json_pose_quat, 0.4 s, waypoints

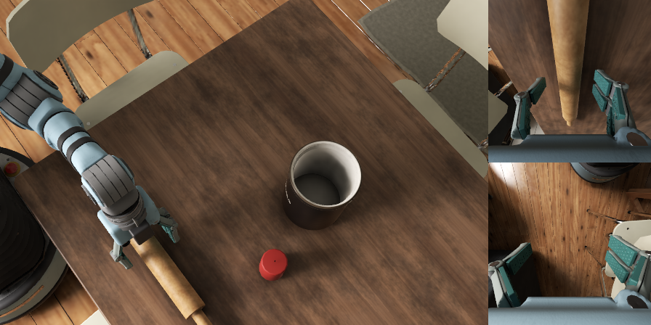R 454 -212 701, 0 0 -100, 0 100 0, 120. L 486 341 797, 25 0 -97, 0 100 0, 82. Camera 751 299 1836, -26 25 -93, 62 79 4
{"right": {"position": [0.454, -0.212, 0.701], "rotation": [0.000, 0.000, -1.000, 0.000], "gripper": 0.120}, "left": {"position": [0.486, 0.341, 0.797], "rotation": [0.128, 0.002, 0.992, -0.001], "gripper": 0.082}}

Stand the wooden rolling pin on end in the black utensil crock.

{"left": {"position": [0.486, 0.340, 0.772], "rotation": [0.130, 0.002, 0.991, 0.001], "gripper": 0.078}}
